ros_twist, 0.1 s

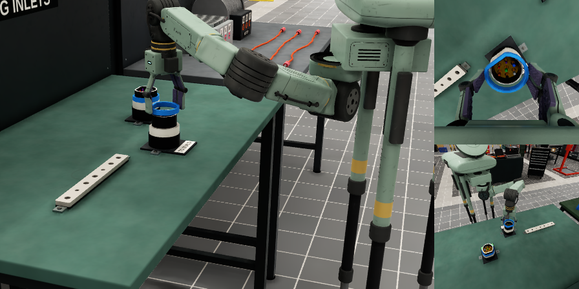R 663 -36 965, 0 -1 -100, -81 -59 0, 79. Base. Camera 546 1578 1460, -1 -94 -35, -100 1 2

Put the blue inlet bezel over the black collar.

twist: {linear: {x: 0.000, y: 0.000, z: -0.030}, angular: {x: 0.00, y: 0.00, z: 0.00}}
gripper: {position: 0.070}
cmd_vel: {linear: {x: 0.000, y: 0.000}, angular: {z: 0.00}}
